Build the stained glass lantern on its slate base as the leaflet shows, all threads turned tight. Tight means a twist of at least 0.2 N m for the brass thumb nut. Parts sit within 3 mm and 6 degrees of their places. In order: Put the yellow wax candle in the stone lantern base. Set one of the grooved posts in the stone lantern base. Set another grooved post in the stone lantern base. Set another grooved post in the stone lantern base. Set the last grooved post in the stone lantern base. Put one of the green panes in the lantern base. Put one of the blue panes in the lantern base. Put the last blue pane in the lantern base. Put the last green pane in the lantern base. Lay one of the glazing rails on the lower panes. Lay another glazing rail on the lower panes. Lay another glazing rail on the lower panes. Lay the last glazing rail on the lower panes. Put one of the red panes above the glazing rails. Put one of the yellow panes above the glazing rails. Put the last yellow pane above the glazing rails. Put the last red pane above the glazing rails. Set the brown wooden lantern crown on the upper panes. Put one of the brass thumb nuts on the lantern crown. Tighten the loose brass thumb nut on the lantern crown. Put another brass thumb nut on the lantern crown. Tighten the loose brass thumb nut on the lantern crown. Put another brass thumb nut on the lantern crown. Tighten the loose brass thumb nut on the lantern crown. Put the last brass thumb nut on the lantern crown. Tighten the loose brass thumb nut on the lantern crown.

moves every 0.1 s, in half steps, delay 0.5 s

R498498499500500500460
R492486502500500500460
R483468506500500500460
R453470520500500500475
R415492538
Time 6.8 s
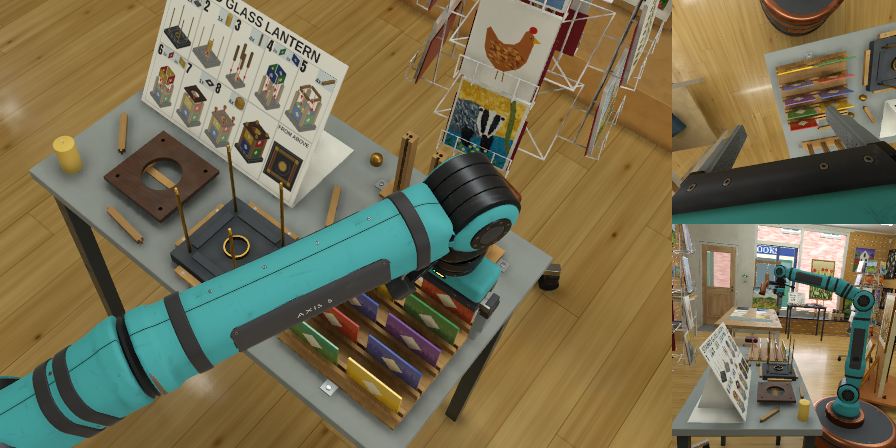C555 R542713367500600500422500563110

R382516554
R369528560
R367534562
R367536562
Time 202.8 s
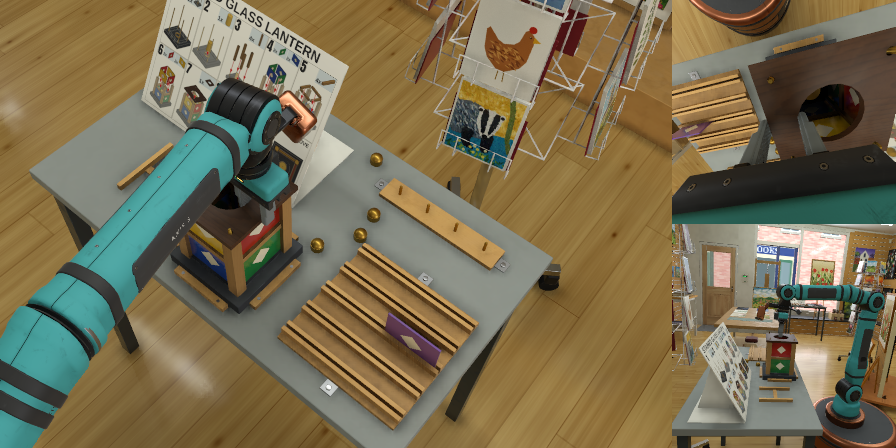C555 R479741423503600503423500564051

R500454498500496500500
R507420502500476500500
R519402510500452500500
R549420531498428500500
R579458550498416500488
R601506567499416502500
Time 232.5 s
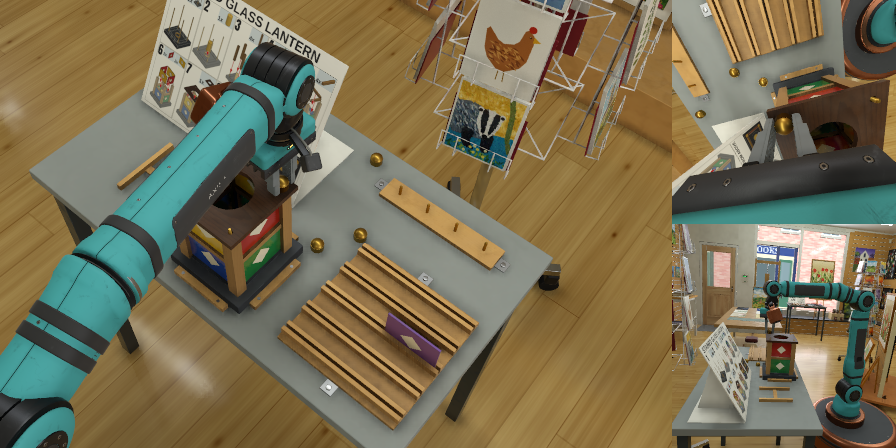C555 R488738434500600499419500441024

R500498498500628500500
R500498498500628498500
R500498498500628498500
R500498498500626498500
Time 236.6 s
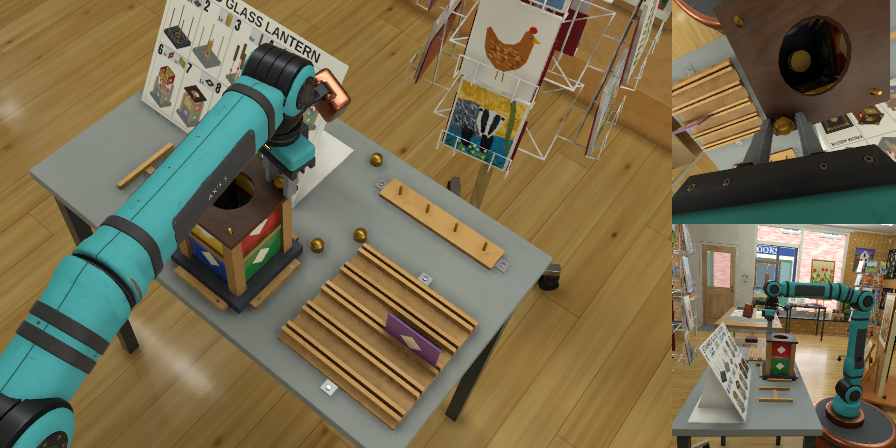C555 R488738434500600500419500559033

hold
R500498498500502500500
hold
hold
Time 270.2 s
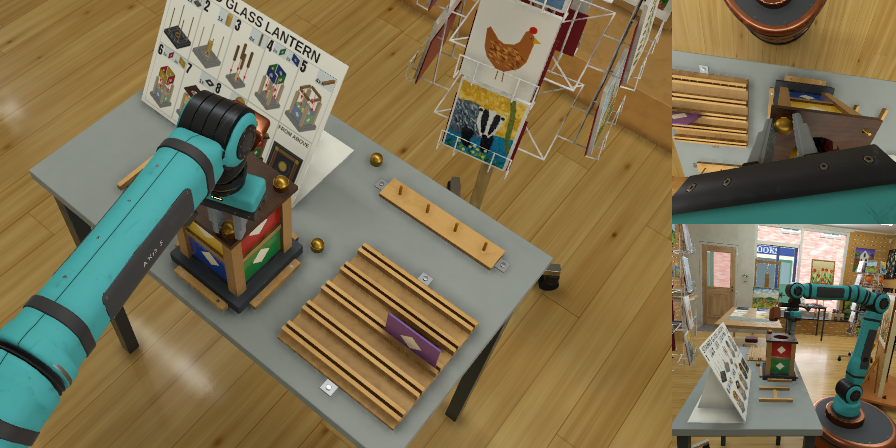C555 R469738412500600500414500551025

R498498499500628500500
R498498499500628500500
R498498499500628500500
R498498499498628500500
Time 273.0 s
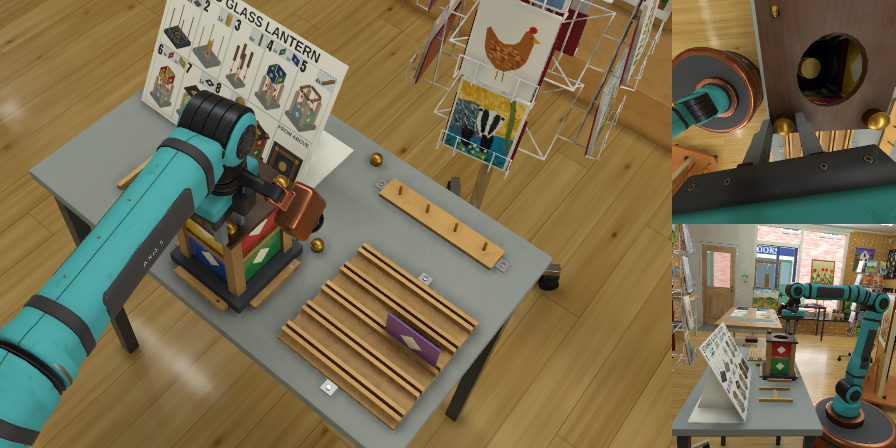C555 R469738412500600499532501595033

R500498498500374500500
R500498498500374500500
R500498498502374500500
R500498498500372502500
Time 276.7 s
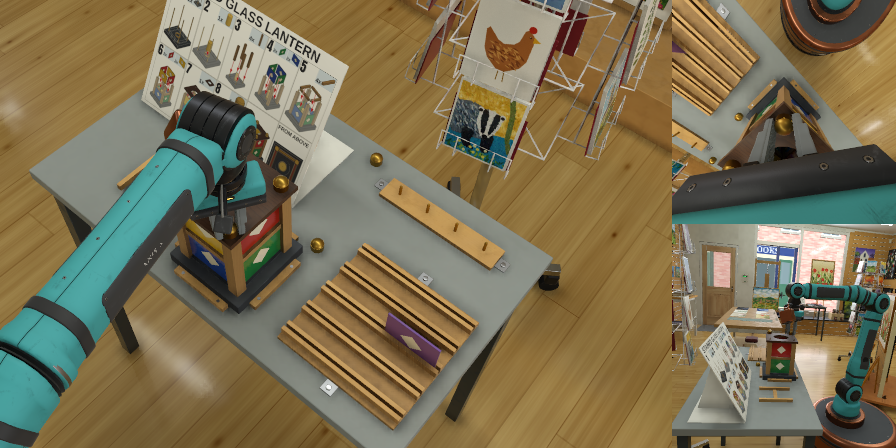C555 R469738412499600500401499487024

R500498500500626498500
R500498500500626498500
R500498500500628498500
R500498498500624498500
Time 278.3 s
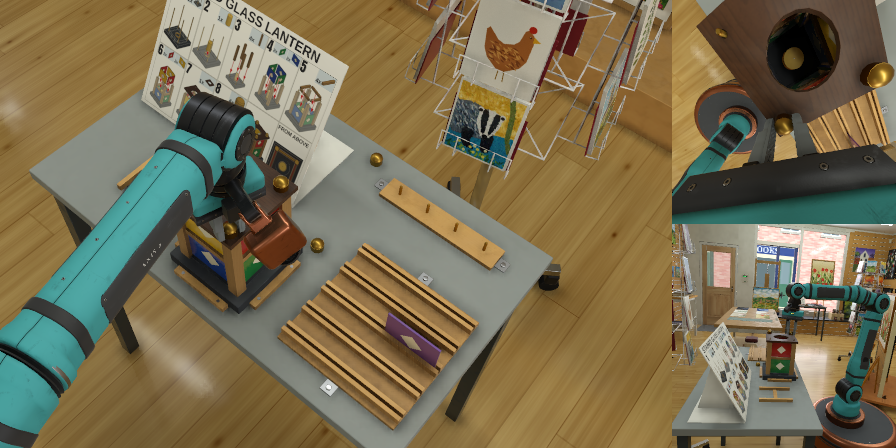C555 R469738412500600500589500546024

R500498498500552500500
hold
hold
R500498500500502500500
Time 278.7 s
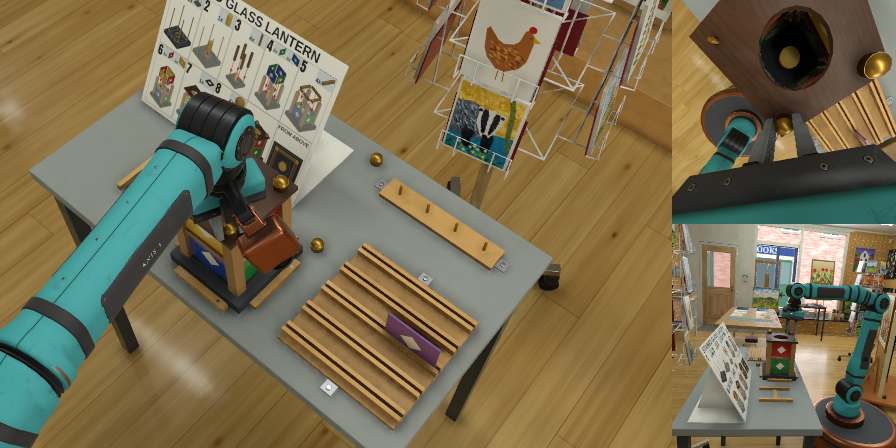C555 R469738412500600500591500541024

hold
hold
R500498500500516500500
R500498498500530500500
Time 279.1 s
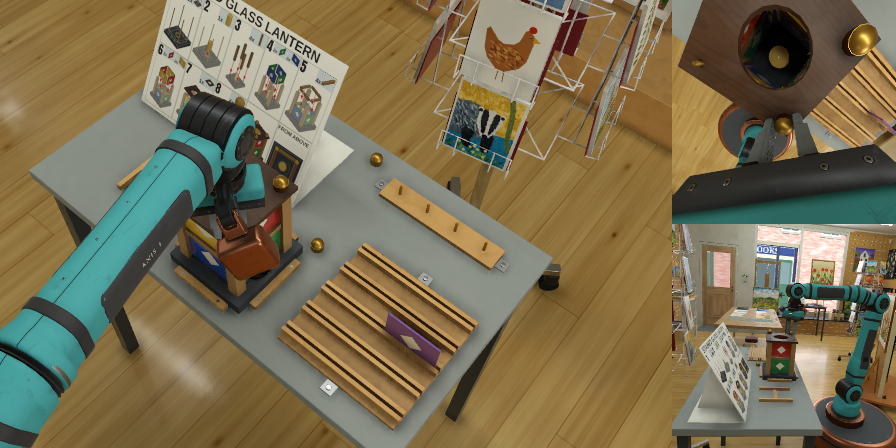C555 R469738412500600500598500520025

R500498498500528500500
hold
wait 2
R500498498500502500510
R500498498500502500508
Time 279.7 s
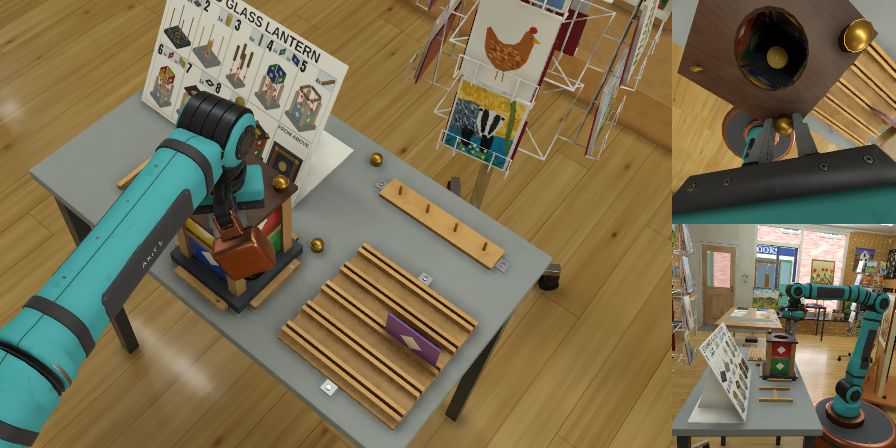C555 R469738412500600500600500509026

hold
hold
hold
hold
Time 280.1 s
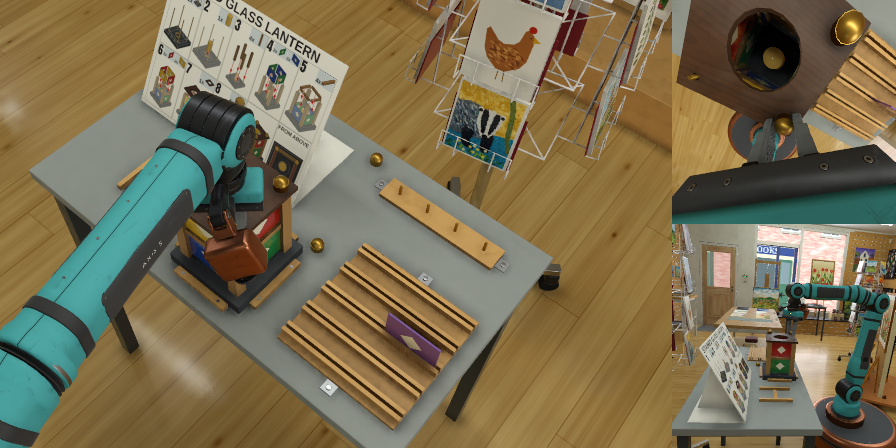C555 R469738412500600500600500505026

R498476499
R498452499
R498428499
R500422502502496500500
R512444514500482500500
R526476531500464500500
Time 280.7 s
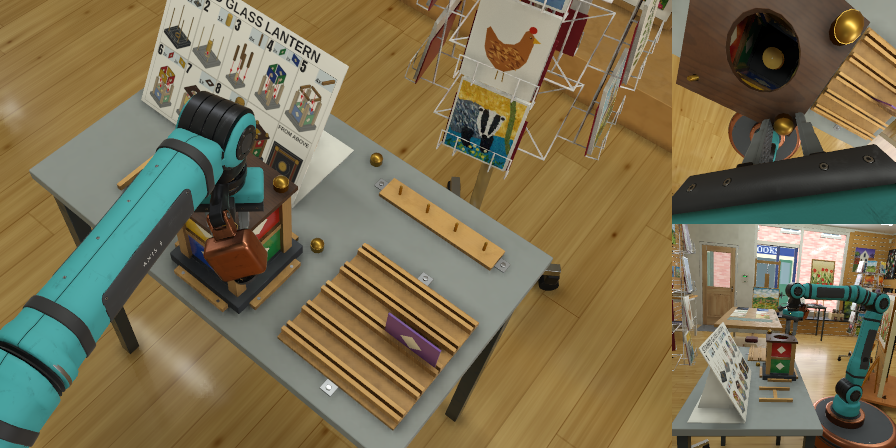C555 R469738412500600500600500505033

R550500560500432500500
R568502582500406500505
R580500598500390500500
R583498601500386500500
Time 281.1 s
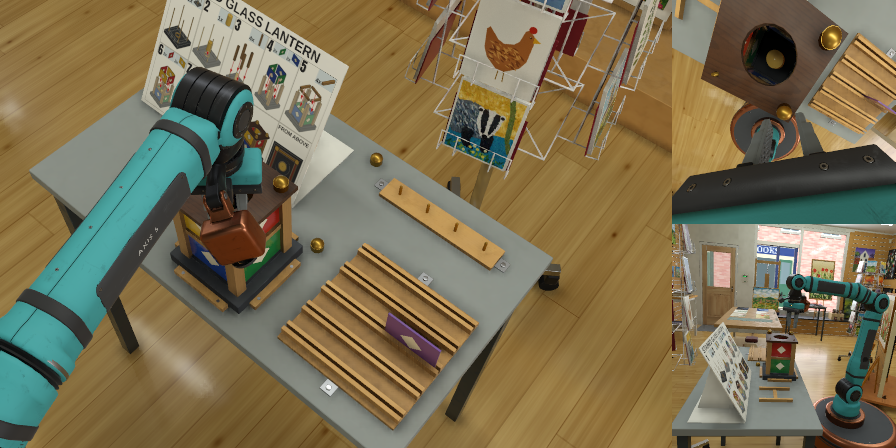C555 R469725412500600500600500508033

R583498601502384500500
R582498599502384500500
R582498599502386500500
R580496598502386500500
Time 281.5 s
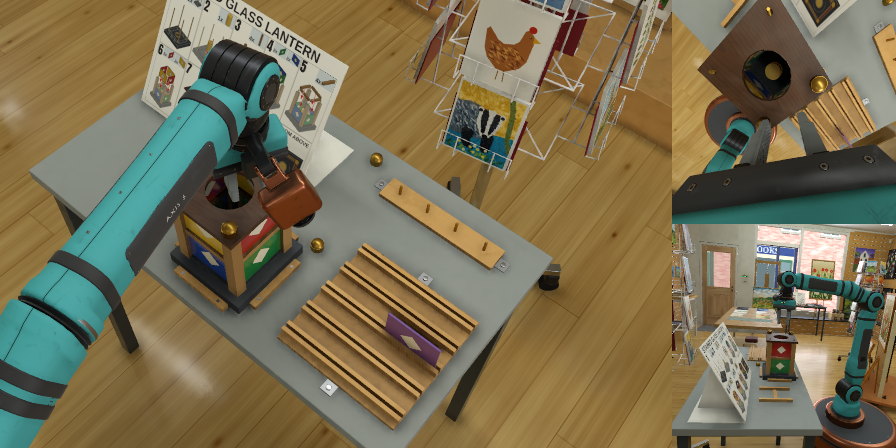C555 R481725426500600499582501557038

R580494598502386500500
R578492596502384500500
R577492594502384500500
R577492594502386500500
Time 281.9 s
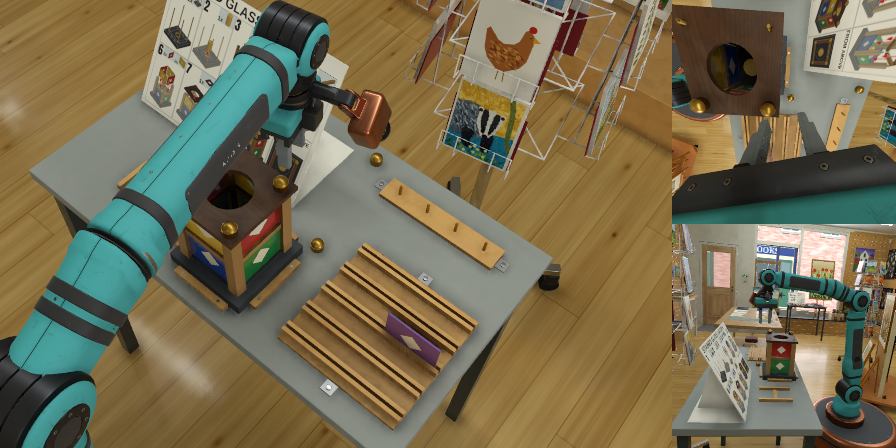C555 R496725445499600499522501597038

R577490592502386500500
R577494592502386500500
R576504588502388500500
R570522583500396500500
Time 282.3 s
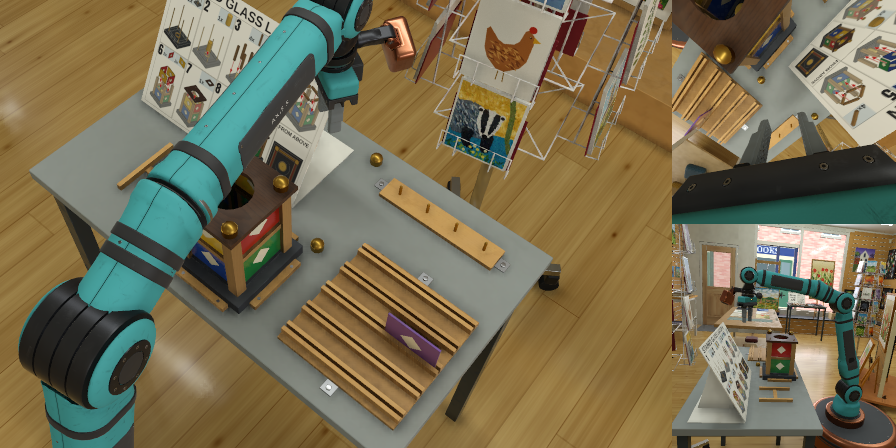C555 R511724463500600499451501587038

R557546564500420500500
R539566542500444500500
R521578517502470501500
R510584506
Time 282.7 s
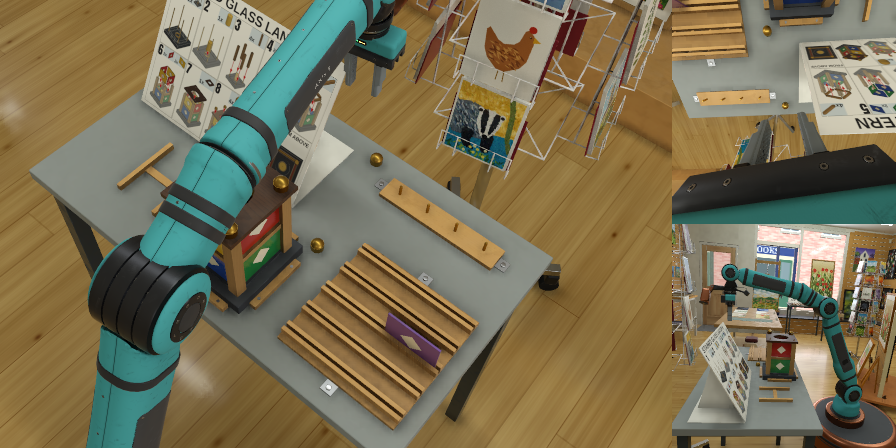C555 R525724480500600500405500532038

R504588499
R503590497
R501590496500502498500
R501590496500504498500
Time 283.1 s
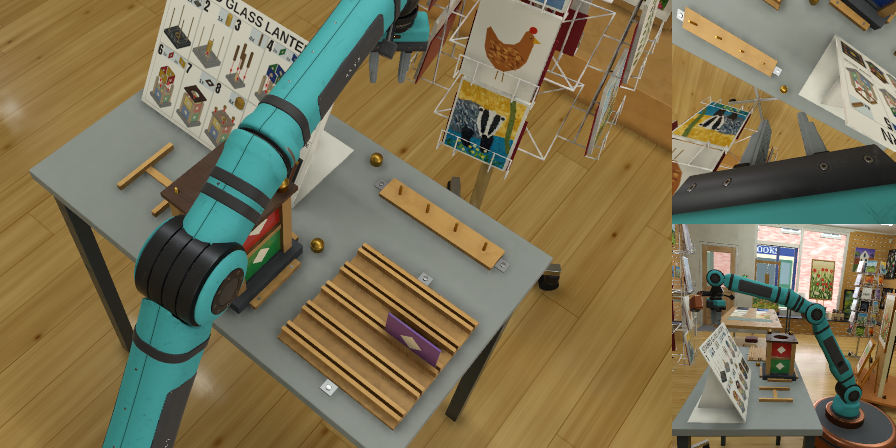C555 R533735489500600500400500491038

R500590498500506500500
R498588499500508500500
R496590499500510500500
R494586500500512500500
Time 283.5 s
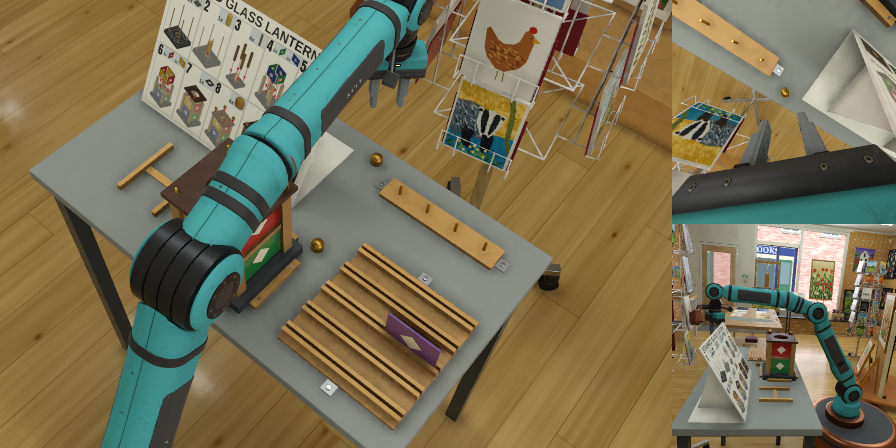C555 R534752489500600500400500491038

R496578501502512500500
R496564501502512500500
R496540501
R498516499
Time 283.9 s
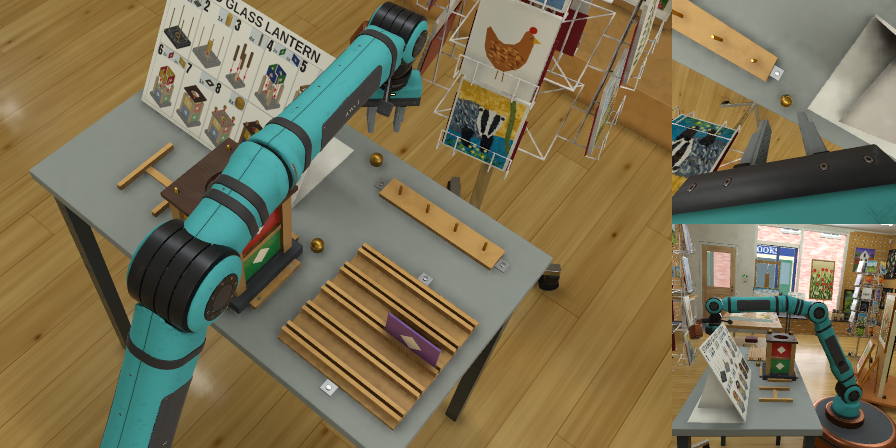C555 R534769489500600500400500495038

hold
hold
hold
R500516498
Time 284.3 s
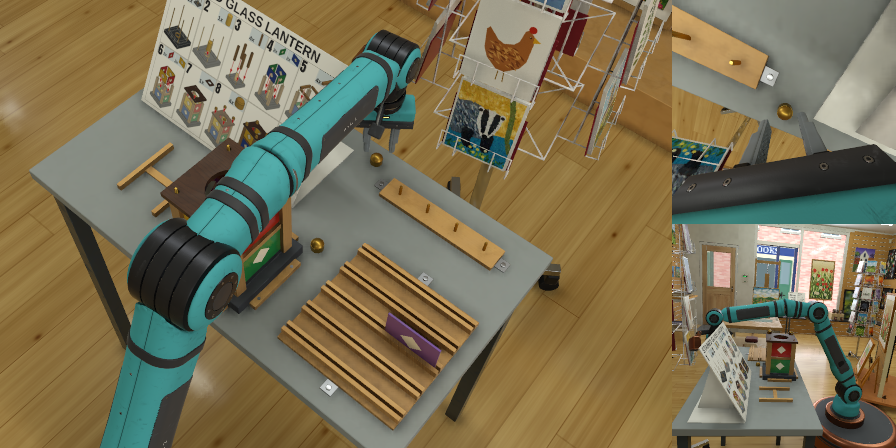C555 R533782490500600500400500503038

R500532498
R500542498
R500534498
R498518499
hold
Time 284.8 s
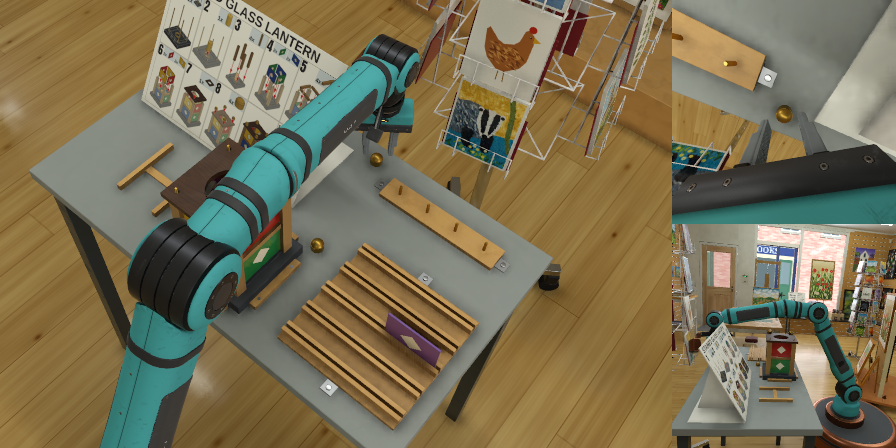C555 R533782490500600500400500503038

R500500498
R500498498500500500462
hold
hold
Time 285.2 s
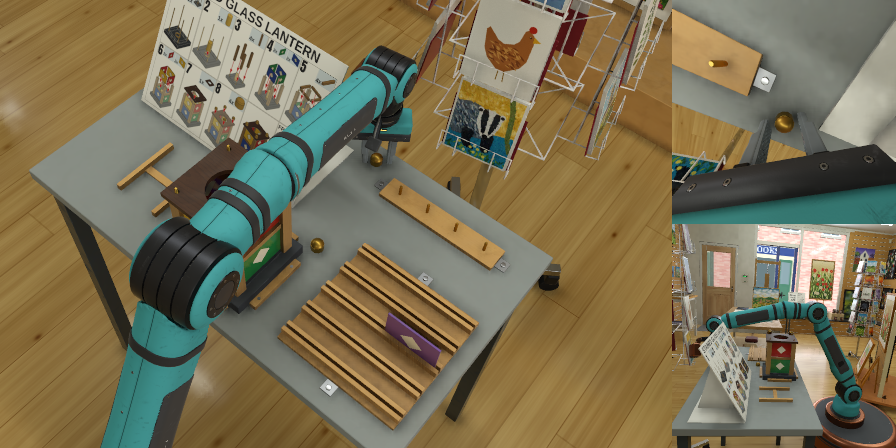C555 R533789490500600500400500503038

hold
hold
hold
R505476495
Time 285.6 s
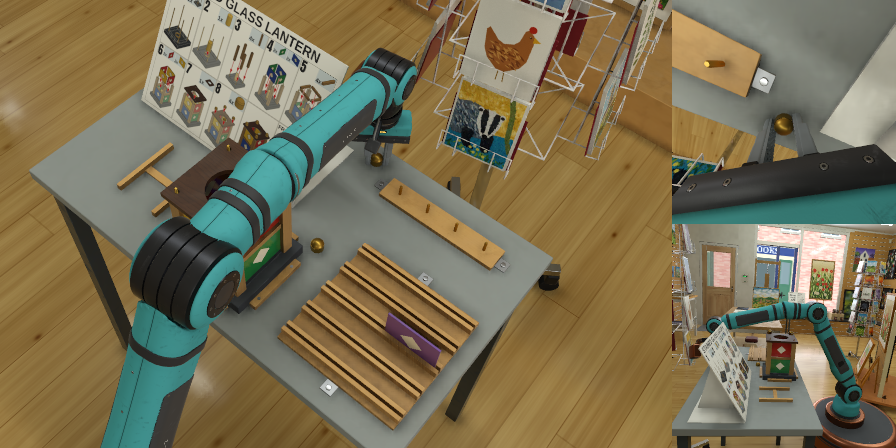C555 R533790490500600500400500503025

R512456489
R523434478
R532426469
R533418467498498500500
R525414467494494501500
R514410472492492500500
R504408476491490498500
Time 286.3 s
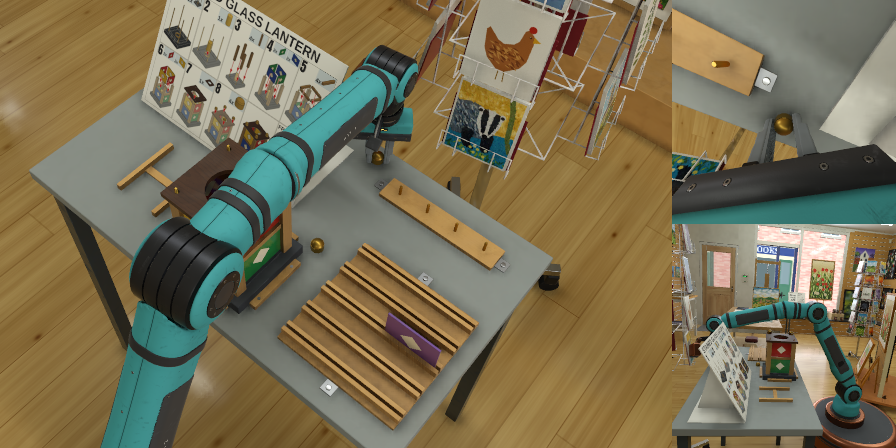C555 R534785489500600500400500502025

R493408481489488499500
R484408485487486499500
R478410487485486500500
R476410487485486500500
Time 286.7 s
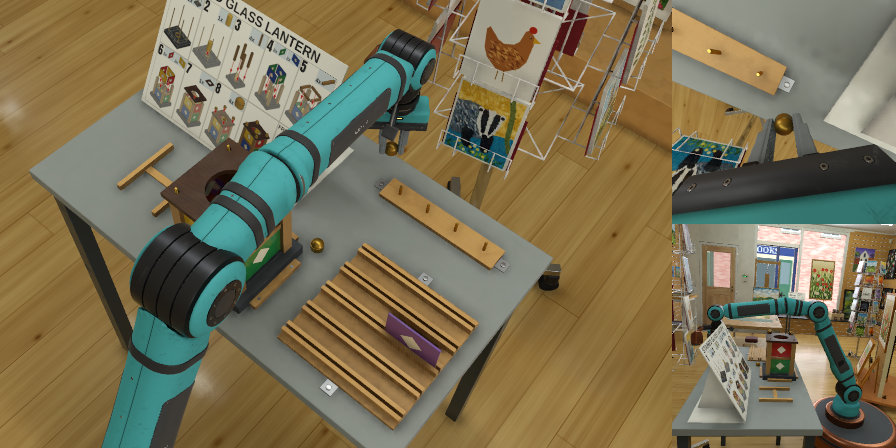C555 R539771483500600498400500500025

R475408490487484499500
R473408490487484499500
R468412489489478499500
R460416489491472498500
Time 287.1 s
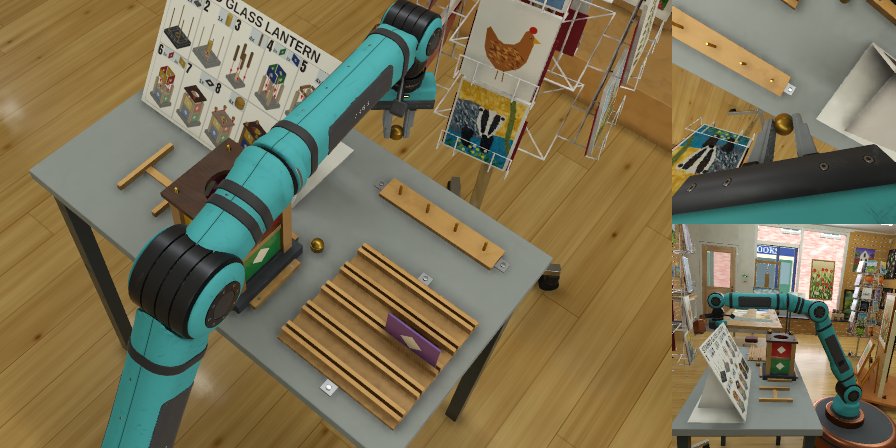C555 R538755480501600492400500492025

R442422492496460499500
R422426493502448501500
R398434495510430506500
R380444497515416511500
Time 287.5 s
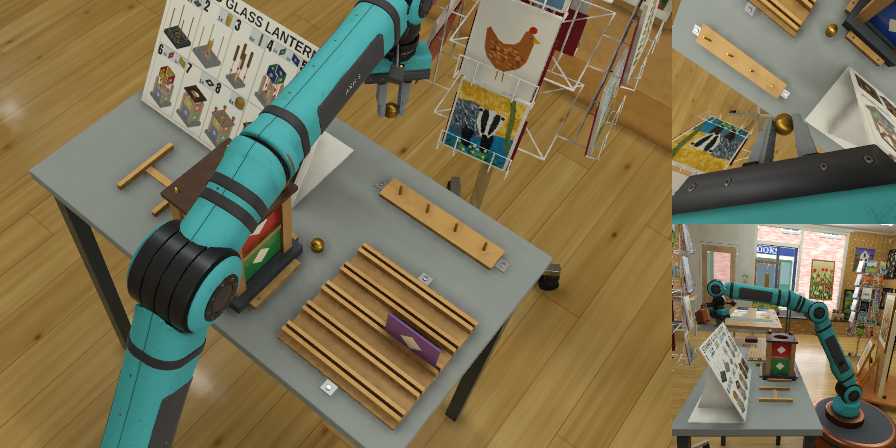C555 R534738479503599484402500482025

R368456492516406513500
R365466486512402516500
R366478467508396515500
R372490451505390511500
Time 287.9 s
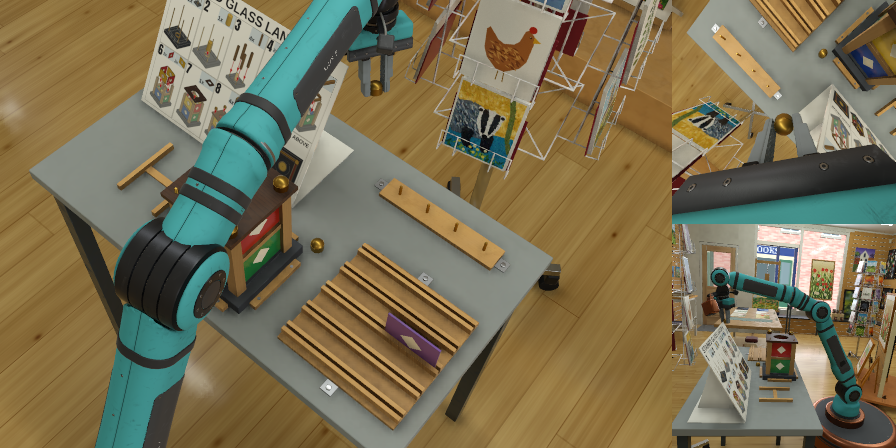C555 R522725478508598484410500456025

R384502432501388506500
R393512419500388500500
R405520419500400498500
R415526424500414498500
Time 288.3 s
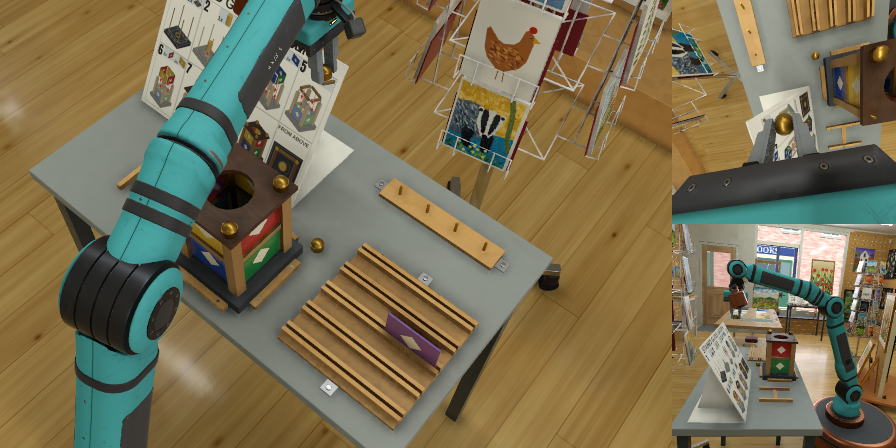C555 R498717476506600496451500413025

R438544443499422502500
R461564460496426507500
R481570474494436508500
R487558483495452505500
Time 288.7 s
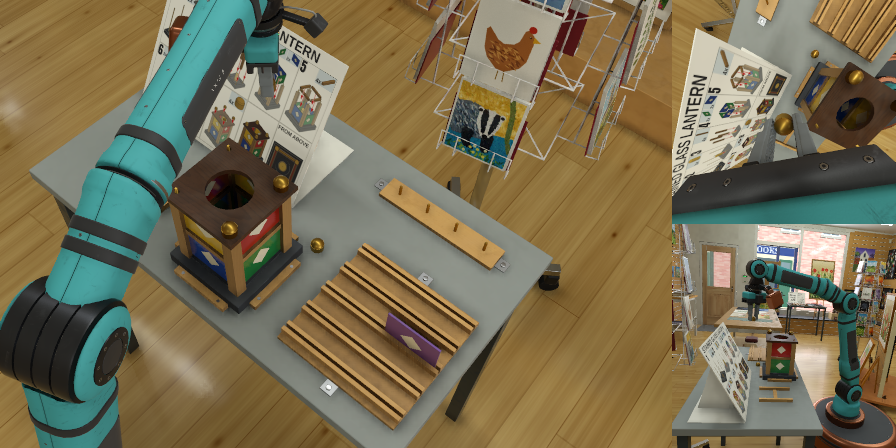C555 R477718465505600501520500402025

R493532487497472503500
R496512493
hold
hold
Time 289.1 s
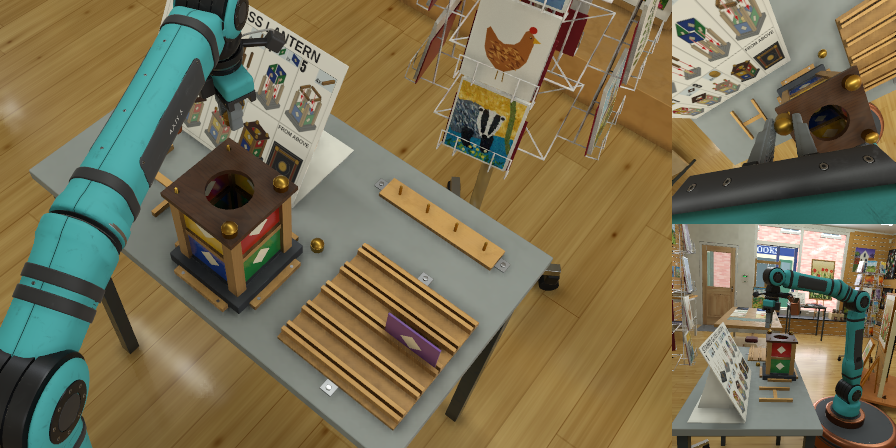C555 R467728455502600502565500424025

hold
R500504498
R500510498500500502500
R500514498
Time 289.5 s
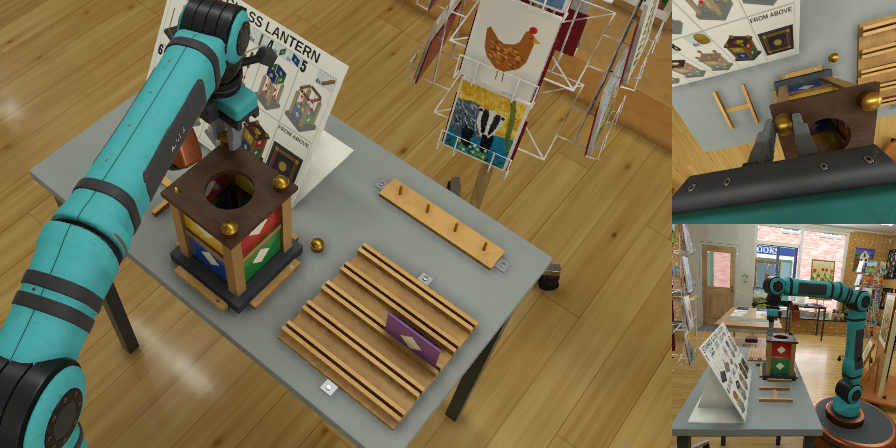C555 R465734453500600500577500436025

R501510496
R501510496
R501510496
hold
R500502498
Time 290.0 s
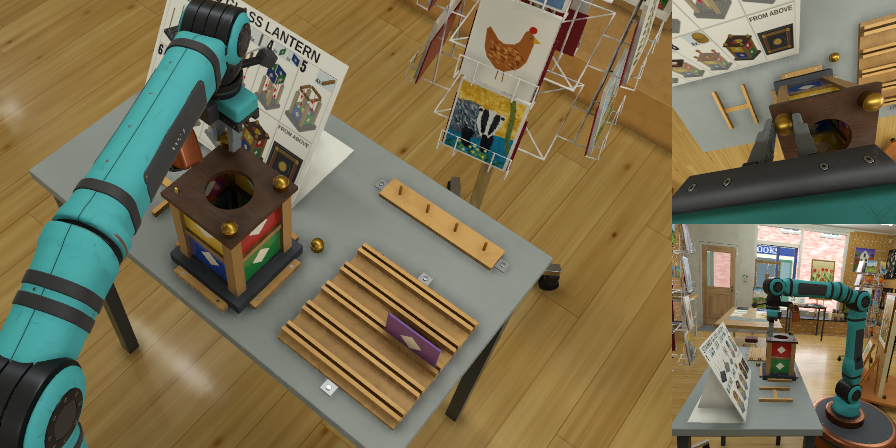C555 R465735453499600500577500436025

hold
hold
hold
R500502498500546498500
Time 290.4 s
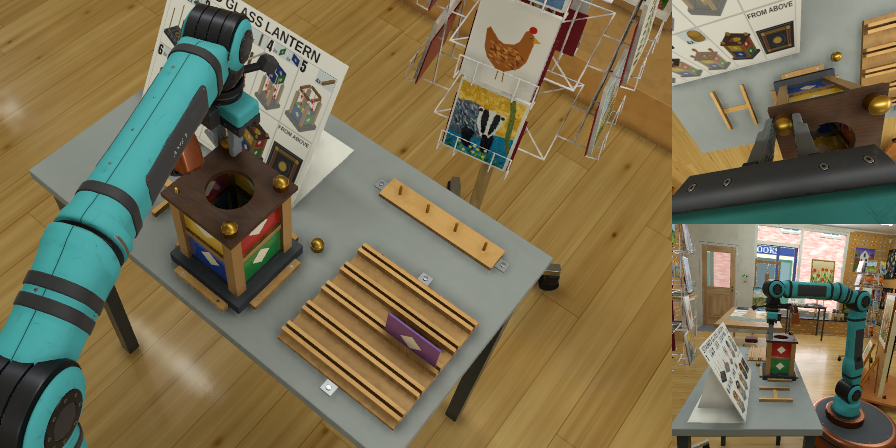C555 R465738453499600500577501436025

R500502498500592498500
R500500498500626498500
R500500498500630500500
R500500498500630500500
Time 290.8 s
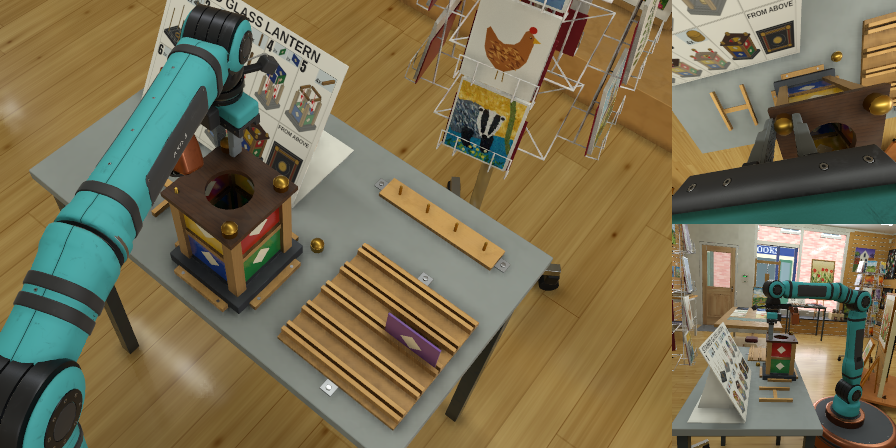C555 R465738453499600500577501436024

R500500498502630500500
R500500498502632500500
R500500498502632500500
R500498498502632500500
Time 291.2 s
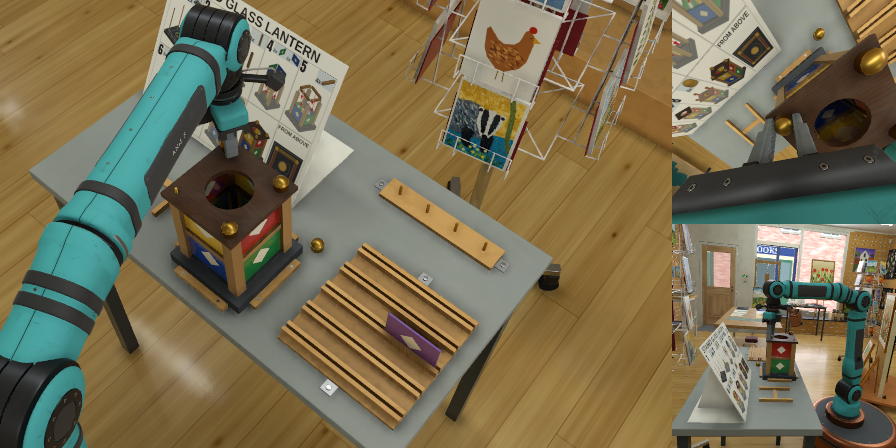C555 R465738453500600500521499402024

R500498498502630500500
R500498498502630500500
R500498498502630500500
R500498498500630500500
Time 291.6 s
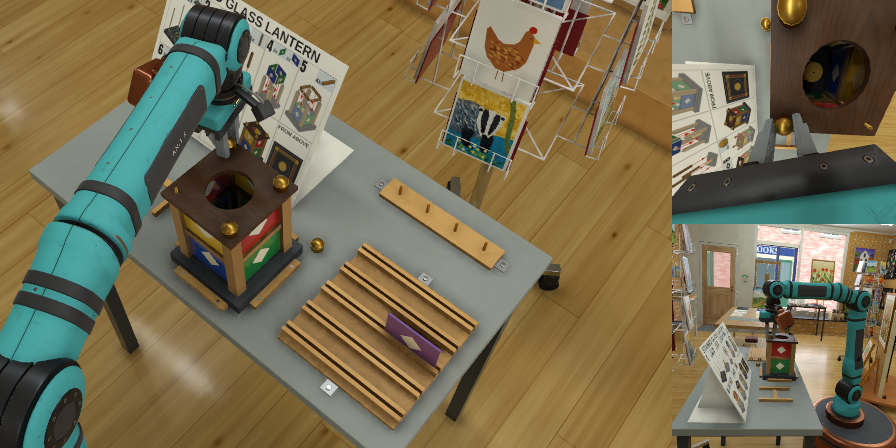C555 R465738453500600500442500418024

R500498498500630500500
R500498498500630500500
R500498498500630500500
R500496498500630498500
